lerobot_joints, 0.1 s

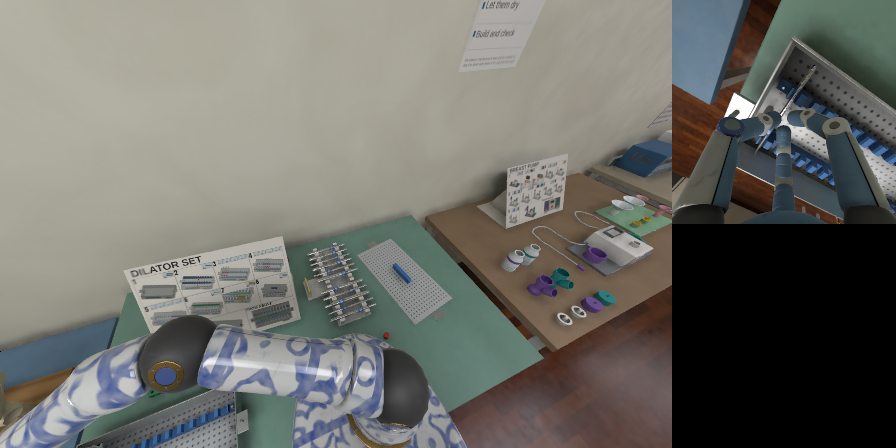R joints -62 66 40 62 -42 57 -171, 157 631 54, 0 14 -99, 4 -99 -14, 9, tips 0 -12 145, 12 7 145, -10 6 145. Torso joints 580. Base. Camera 17 123 768, 67 -25 -70, -34 -94 0
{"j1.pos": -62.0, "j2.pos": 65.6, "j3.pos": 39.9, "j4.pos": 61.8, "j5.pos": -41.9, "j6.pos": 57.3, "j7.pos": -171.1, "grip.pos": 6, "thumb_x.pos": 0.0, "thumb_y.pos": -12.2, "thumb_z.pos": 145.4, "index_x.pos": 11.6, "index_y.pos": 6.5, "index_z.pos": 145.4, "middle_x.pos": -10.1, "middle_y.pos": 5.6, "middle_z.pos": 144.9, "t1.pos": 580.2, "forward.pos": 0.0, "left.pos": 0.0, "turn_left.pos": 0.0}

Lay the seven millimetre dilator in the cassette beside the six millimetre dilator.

{"j1.pos": -60.7, "j2.pos": 61.6, "j3.pos": 41.0, "j4.pos": 63.2, "j5.pos": -40.1, "j6.pos": 59.8, "j7.pos": -169.8, "grip.pos": 0, "thumb_x.pos": 0.0, "thumb_y.pos": -14.2, "thumb_z.pos": 146.4, "index_x.pos": 12.6, "index_y.pos": 7.5, "index_z.pos": 146.4, "middle_x.pos": -12.1, "middle_y.pos": 7.6, "middle_z.pos": 146.9, "t1.pos": 580.2, "forward.pos": -0.1, "left.pos": 0.0, "turn_left.pos": 0.0}
